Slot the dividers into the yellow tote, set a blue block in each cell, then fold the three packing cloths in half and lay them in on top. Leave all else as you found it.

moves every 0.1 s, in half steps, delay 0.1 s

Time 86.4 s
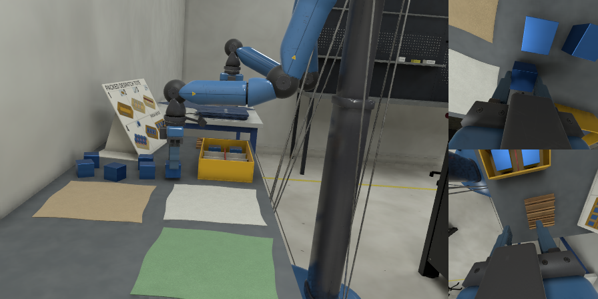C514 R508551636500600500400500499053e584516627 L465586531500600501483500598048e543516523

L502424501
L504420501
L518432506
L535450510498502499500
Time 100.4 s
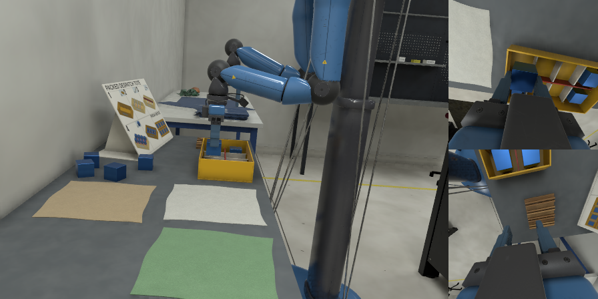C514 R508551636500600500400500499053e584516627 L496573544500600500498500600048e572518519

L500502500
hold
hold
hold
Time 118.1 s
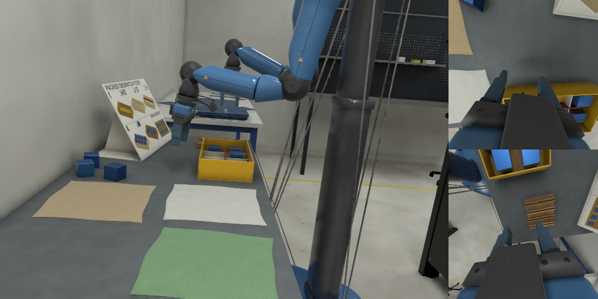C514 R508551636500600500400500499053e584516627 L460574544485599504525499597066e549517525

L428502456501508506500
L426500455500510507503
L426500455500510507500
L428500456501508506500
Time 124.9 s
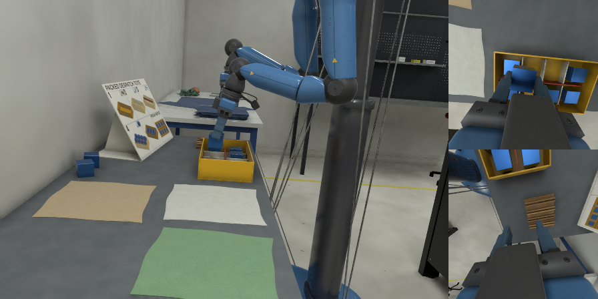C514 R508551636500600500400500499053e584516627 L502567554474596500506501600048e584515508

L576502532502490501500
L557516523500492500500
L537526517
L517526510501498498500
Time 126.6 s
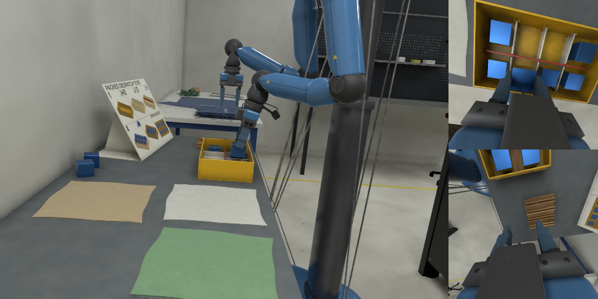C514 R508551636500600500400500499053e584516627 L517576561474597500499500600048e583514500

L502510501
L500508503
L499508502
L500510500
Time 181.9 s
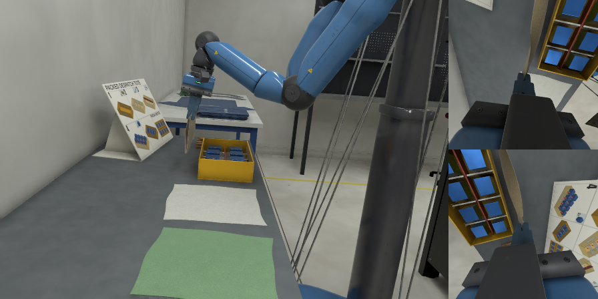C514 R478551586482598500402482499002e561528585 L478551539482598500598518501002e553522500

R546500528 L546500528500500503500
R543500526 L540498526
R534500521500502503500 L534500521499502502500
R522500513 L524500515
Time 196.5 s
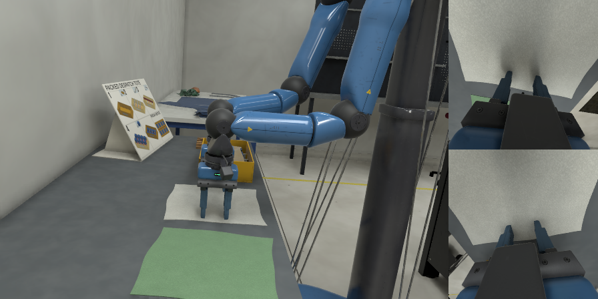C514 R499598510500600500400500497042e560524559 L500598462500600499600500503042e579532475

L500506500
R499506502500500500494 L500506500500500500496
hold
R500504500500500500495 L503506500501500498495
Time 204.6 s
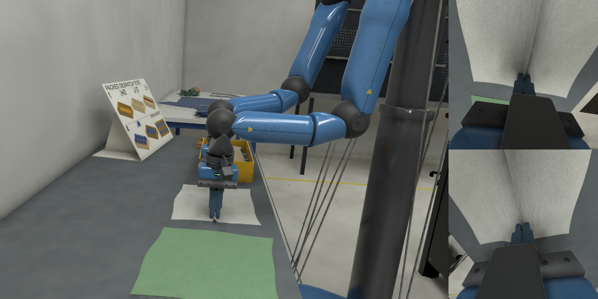C514 R499598510500600500400500497005e560524559 L500598463499600500600501503003e579533475

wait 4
R500504500
R500502500 L501504498
R500500500 L501502498
R500498500 L501500498
hold
R500500503500500500495
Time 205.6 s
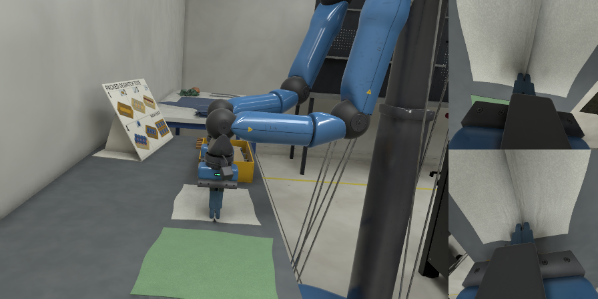C514 R499598510500600500400500497004e560524559 L500598462500600500600500503003e579533475

hold
L500500500
R500500500
L500500500
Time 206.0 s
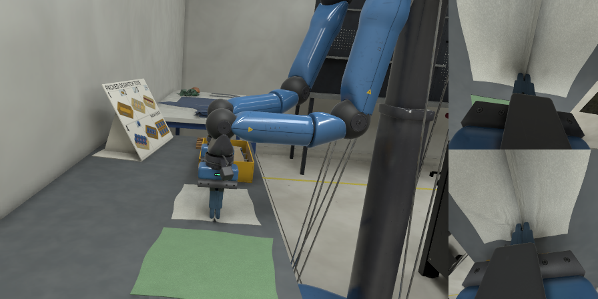C514 R499598510500600500400500497002e560524559 L500598462500600500600500503003e579533475

hold
hold
R500496500 L500496500
R500492500 L500492500
R500486500 L500486500
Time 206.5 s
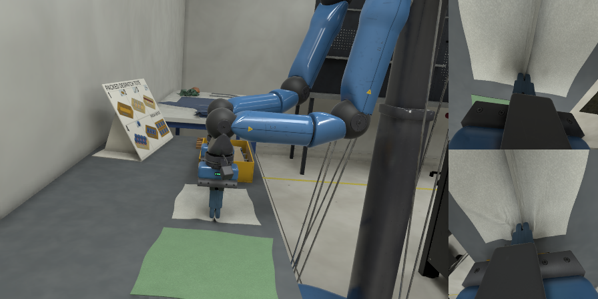C514 R499597510500600500400500497002e560524560 L500597462500600500600500503003e579533475

R500480500 L502480501
R500474500 L502474501
R500470500 L500470500501500498500
R500470500 L500468500
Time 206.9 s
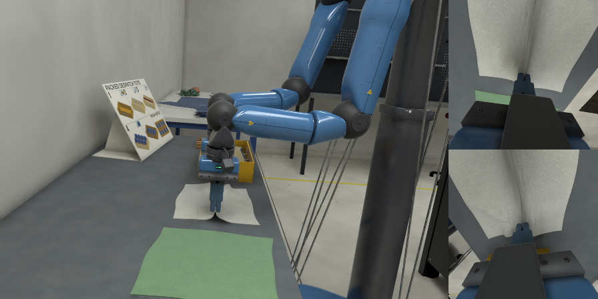C514 R499592510500600500400500497002e561525560 L500592463500600500600500503003e579533475

R500470500 L500468500
R500468500 L500470500
R498468499 L500470500
R498470499 L500470500
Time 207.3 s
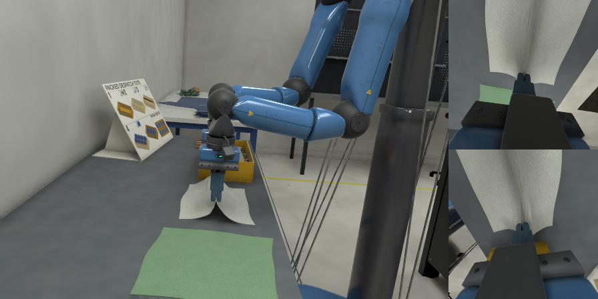C514 R499584510500600500400500497002e561525560 L500584463500600500600500503003e579533475

R498470499 L499470502
R498470499499500502500 L497470500499500502500
R497470500500500503500 L497470500499500504500
R497470500500500503500 L497470500499500504500
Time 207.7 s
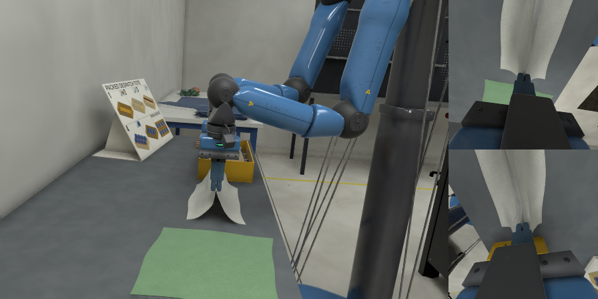C514 R498578510499600500400499497002e561525560 L499579463498600500600502503003e578532475

R496468499499500504500 L497470500499500504500
R497470500501500506500 L496468499501500506500
R497470500501502506500 L496470499501500506500
R496470499499502504500 L496470499499500504500
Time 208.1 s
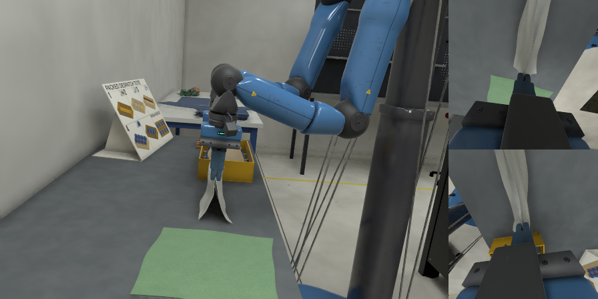C514 R497571510495600500400495498002e561525560 L499571463494600500600506503003e578532475

R496470499499500504500 L494470501499502504500
R494470501501500506500 L494468501499502504500
R494470501500500507500 L497470500501500506500
R497472500 L497472500501500506500
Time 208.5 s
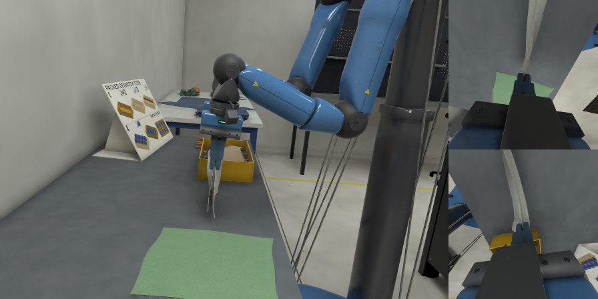C514 R496565510491600500400491498002e561525560 L497565463491600500600509502003e578532474

R500476500500500503500 L497476500499500504500
R498484499500500503500 L496484499
R497490500500500503500 L498490499
hold
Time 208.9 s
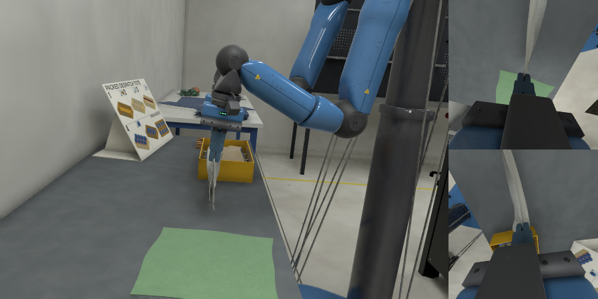C514 R496561510489599500401489498002e561525559 L497561463489599500599511502003e577532474

hold
hold
hold
hold
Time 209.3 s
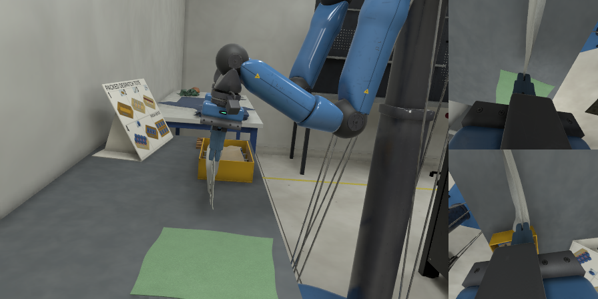C514 R496561510488599500401489498002e561525559 L497561463489599500599511502003e577532474

hold
hold
hold
hold
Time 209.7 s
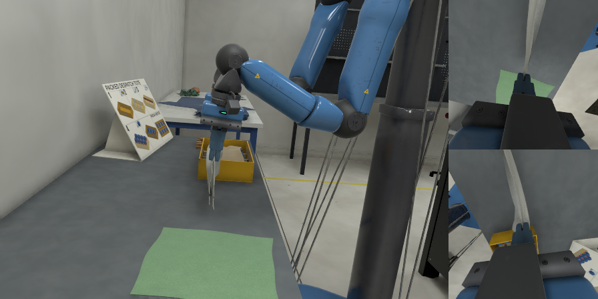C514 R496561510489599500401489498002e561525559 L497561463489599500599511502003e577532474

hold
hold
hold
hold
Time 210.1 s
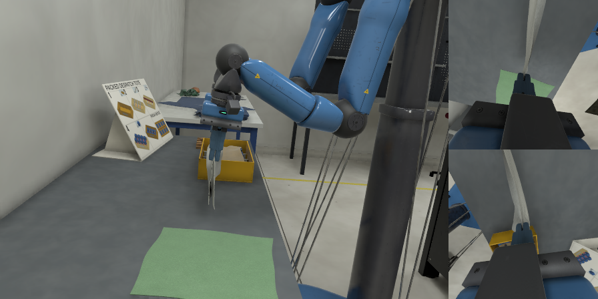C514 R496561510489599500401489498002e561525559 L497561463489599500599511502003e577532474

hold
hold
hold
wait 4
R499494502 L498494503500500503500
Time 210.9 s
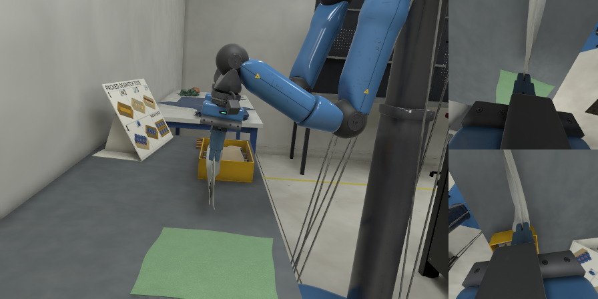C514 R496561510489599500401489498002e561525559 L497561463489599500599511502003e577532474

R498488506500500503500 L495488507
R494478513499502504500 L494478513499500504500
R492470519500502507500 L491470516500500507500
R489464522499500509500 L489464522501502508500
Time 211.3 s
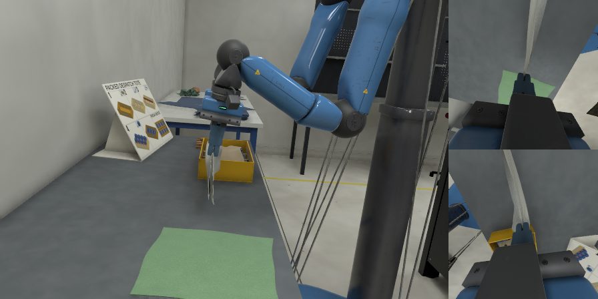C514 R494556513484599500401484499002e561525560 L495556466484599500599516502003e576532475

R492462526500500507500 L488462528501502508500
R491468533501500506500 L489468534500500507500
R491480540501500506500 L491478537499500504500
R493490544 L493488544
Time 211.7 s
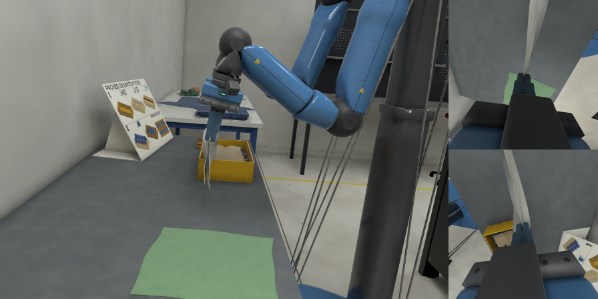C514 R493550519480598500402480499002e562526563 L493550472480598500598520501003e574532476

R495496548 L494496550
R496500551 L496498551
R496500554 L496498551
R496498551502502501500 L496500551
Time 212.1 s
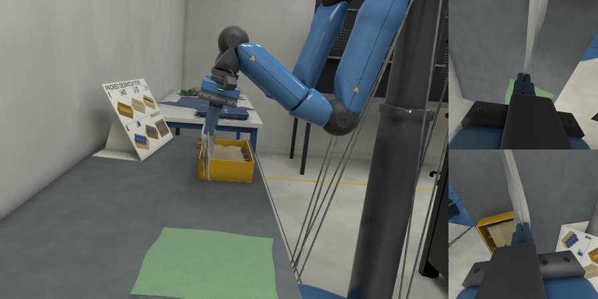C514 R491550530480598499402480499002e564528568 L492549483480598500598520501003e573532478

R496500551 L496500551
R496500551 L496500551
R497500552 L496500551
R496498551 L496500551
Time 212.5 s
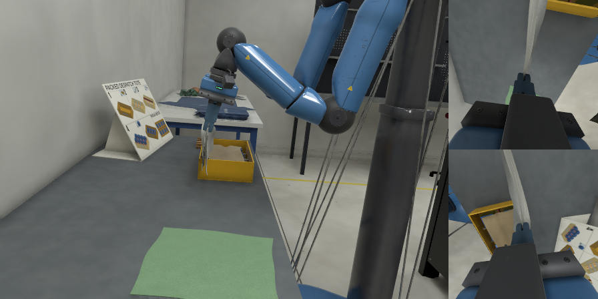C514 R491550541480598500402480499002e566529572 L491550495480598500598520501003e571531480

R496500551 L496498551
R496500551 L496498551
R496500551 L496500551
R497500552 L496500551
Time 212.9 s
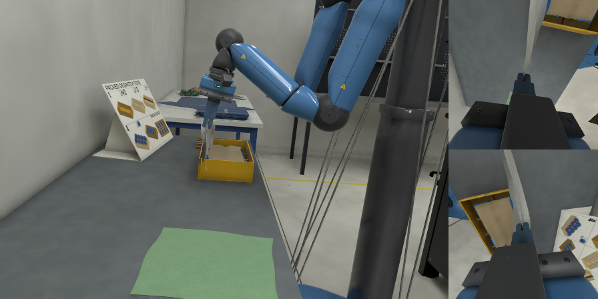C514 R490550553480598500402480499002e568530576 L490550506480598500598520501003e568530484

R499500550 L499500550500502500500
R499500550 L500500552
R500500552 L500500552
R500500552 L500500552
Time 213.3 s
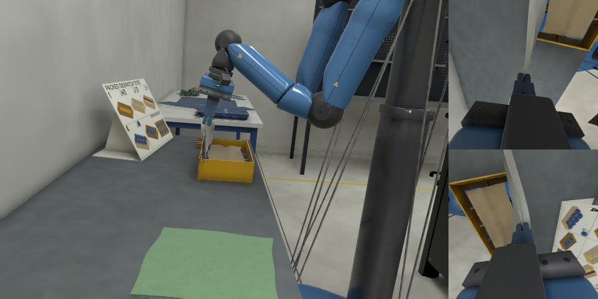C514 R489550564480598500402480499002e570531579 L490550517480598500598520500003e566529488

R500500552 L500500552
R500500552 L500500552
R502500553 L500500552
R501500550 L500500552
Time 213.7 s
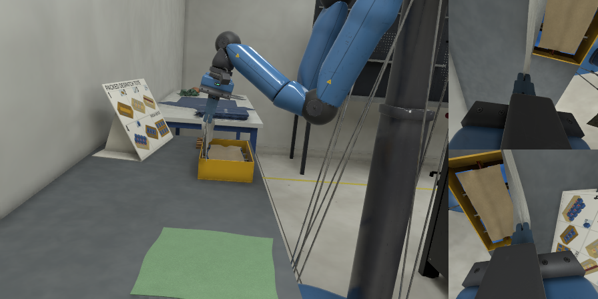C514 R489550576480598500402480499002e571531582 L489550529480598500598520500003e563528492

R501500550 L501500550
R500500552 L501500550
R500500552 L501500550
R499500546 L501500547
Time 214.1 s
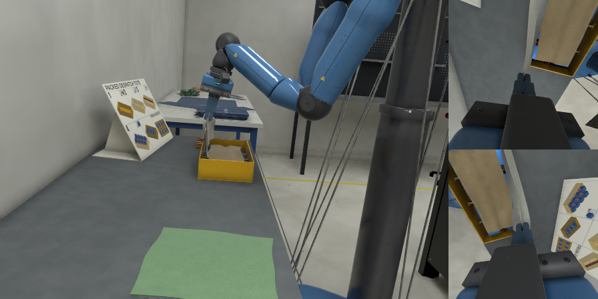C514 R490550588480598500402480499002e572531585 L490550541480598500598520500003e561526498

R499500539 L499500539
R500500527 L499500526
R501500516 L500498517
hold
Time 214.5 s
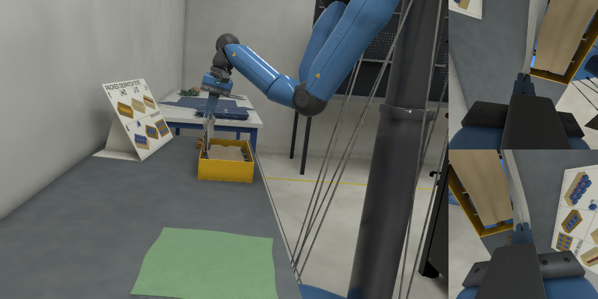C514 R490550593480598500402480499002e571531586 L490550547480598500598520500003e559524501

hold
R500500500
hold
hold
